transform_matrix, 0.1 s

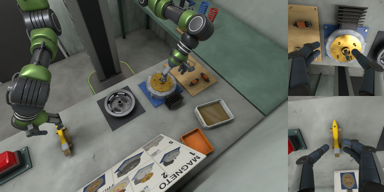R 550 -437 103, -1 0 -100, -1 100 0, 34, tips 0 -26 145, 12 25 146, -12 25 146. L 610 135 122, 0 2 -100, -2 -100 -2, 80, tips 0 49 146, 12 -47 147, -12 -48 147. Base. Camera 884 -219 665, -40 28 -87, 54 84 1
right matrix: -1.000 -0.010 -0.011 0.550 -0.010 1.000 0.001 -0.437 0.011 0.001 -1.000 0.103; gripper: 0.034; thumb: 0.000 -0.026 0.145; index: 0.012 0.025 0.146; middle: -0.012 0.025 0.146
left matrix: 1.000 -0.021 0.000 0.610 -0.021 -1.000 0.021 0.135 0.000 -0.021 -1.000 0.122; gripper: 0.080; thumb: 0.000 0.049 0.146; index: 0.012 -0.047 0.147; middle: -0.012 -0.048 0.147
base: 0.000 0.000 0.000

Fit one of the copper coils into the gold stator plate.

right matrix: -1.000 -0.010 -0.012 0.550 -0.010 1.000 0.000 -0.436 0.012 0.000 -1.000 0.103; index: 0.012 0.024 0.146
left matrix: 0.994 0.109 -0.005 0.633 0.109 -0.994 0.012 0.199 -0.004 -0.013 -1.000 0.096; gripper: 0.082; thumb: 0.000 0.050 0.146; index: 0.012 -0.048 0.147; middle: -0.012 -0.049 0.147
